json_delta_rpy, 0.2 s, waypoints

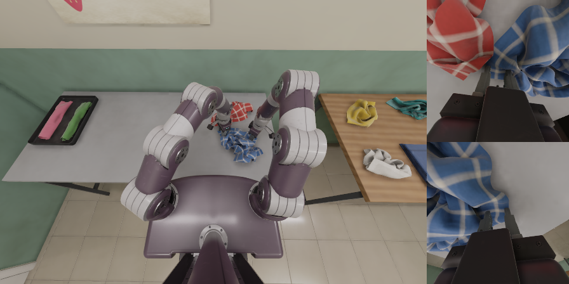R 434 -239 815, 0 0 -100, 77 -64 0, 30. L 471 -54 815, 1 0 -100, -89 -45 0, 32. Base. Head 0 62. Camera 7 -1 1560, 47 0 -88, 0 -100 0

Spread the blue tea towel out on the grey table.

{"right": {"position": {"x": -0.3, "y": 0.3, "z": -2.6}, "rotation": {"roll": 0.0, "pitch": -0.2, "yaw": 0.5}}, "left": {"position": {"x": -0.4, "y": -0.2, "z": -2.6}, "rotation": {"roll": 0.3, "pitch": 0.1, "yaw": 0.3}}, "base": {"forward": -0.4, "left": 0.0, "turn_left": 0.0}}
